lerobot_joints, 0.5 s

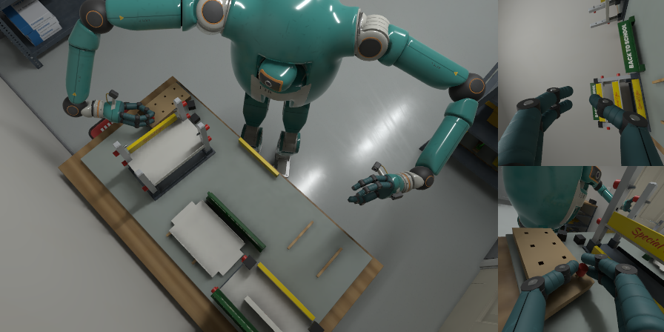R joints 69 95 -109 75 -1 98 103, 283 -423 60, -18 94 -28, 88 28 38, 6, tips 0 -12 144, 12 8 145, -12 14 147. L joints 28 82 -36 101 -155 -49 -144, 483 257 198, 44 -86 24, 34 -8 -94, 24, tips 0 21 146, 12 -20 147, -12 -20 147. Torso joints 473. Base. Camera 773 -6 1092, -34 -5 -94, -17 98 1
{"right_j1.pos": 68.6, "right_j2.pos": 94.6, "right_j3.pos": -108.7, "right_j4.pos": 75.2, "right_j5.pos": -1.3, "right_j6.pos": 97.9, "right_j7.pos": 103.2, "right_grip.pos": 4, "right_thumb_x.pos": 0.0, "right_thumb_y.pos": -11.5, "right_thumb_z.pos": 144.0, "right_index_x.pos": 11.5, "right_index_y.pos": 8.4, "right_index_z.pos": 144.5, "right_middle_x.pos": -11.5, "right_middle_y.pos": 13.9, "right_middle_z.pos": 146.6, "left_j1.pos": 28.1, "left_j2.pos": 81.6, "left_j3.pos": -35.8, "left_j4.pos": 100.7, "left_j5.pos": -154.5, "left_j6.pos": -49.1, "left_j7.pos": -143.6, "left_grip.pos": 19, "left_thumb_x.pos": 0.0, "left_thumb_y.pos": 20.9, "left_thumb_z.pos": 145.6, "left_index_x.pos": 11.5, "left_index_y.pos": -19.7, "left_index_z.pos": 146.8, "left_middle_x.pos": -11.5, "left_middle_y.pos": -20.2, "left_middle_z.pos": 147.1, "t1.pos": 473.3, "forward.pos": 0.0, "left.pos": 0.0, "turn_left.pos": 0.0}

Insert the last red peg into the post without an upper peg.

{"right_j1.pos": 71.9, "right_j2.pos": 99.3, "right_j3.pos": -106.6, "right_j4.pos": 78.9, "right_j5.pos": -2.5, "right_j6.pos": 99.6, "right_j7.pos": 107.6, "right_grip.pos": 0, "right_thumb_x.pos": 0.0, "right_thumb_y.pos": -3.4, "right_thumb_z.pos": 140.8, "right_index_x.pos": 11.5, "right_index_y.pos": 3.9, "right_index_z.pos": 142.3, "right_middle_x.pos": -11.5, "right_middle_y.pos": 1.9, "right_middle_z.pos": 141.6, "left_j1.pos": 28.1, "left_j2.pos": 81.6, "left_j3.pos": -35.8, "left_j4.pos": 100.7, "left_j5.pos": -154.5, "left_j6.pos": -49.1, "left_j7.pos": -143.6, "left_grip.pos": 19, "left_thumb_x.pos": 0.0, "left_thumb_y.pos": 21.3, "left_thumb_z.pos": 145.6, "left_index_x.pos": 11.5, "left_index_y.pos": -19.5, "left_index_z.pos": 147.1, "left_middle_x.pos": -11.5, "left_middle_y.pos": -19.8, "left_middle_z.pos": 147.2, "t1.pos": 473.3, "forward.pos": 0.0, "left.pos": 0.0, "turn_left.pos": 0.0}
